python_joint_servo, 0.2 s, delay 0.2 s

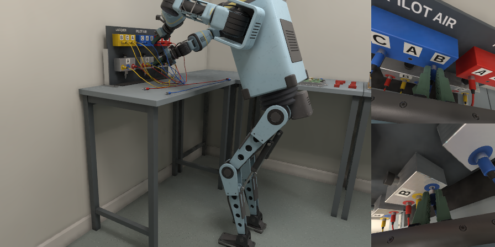R joints 116 23 -118 87 18 -34 -42, 688 -51 955, 80 36 -47, 2 -81 -59, 11. L joints 130 2 -111 73 58 -56 -86, 690 -46 1093, 81 -11 -58, -1 -99 17, 11. Torso joints 444. Base. Camera -444 1465 1107, 49 -83 -28, -86 -52 3
right.servo_j([2.025, 0.393, -2.062, 1.519, 0.313, -0.590, -0.741])
right.gripper.move(0.011)
left.servo_j([2.271, 0.043, -1.942, 1.280, 1.009, -0.973, -1.502])
left.gripper.move(0.011)
torso.move(0.444)
base.move(0.000, 0.000, 0.000)

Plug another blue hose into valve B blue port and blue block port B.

right.servo_j([1.995, 0.351, -2.049, 1.417, 0.290, -0.570, -0.736])
right.gripper.move(0.000)
left.servo_j([2.271, 0.046, -1.940, 1.283, 1.015, -0.973, -1.505])
left.gripper.move(0.000)
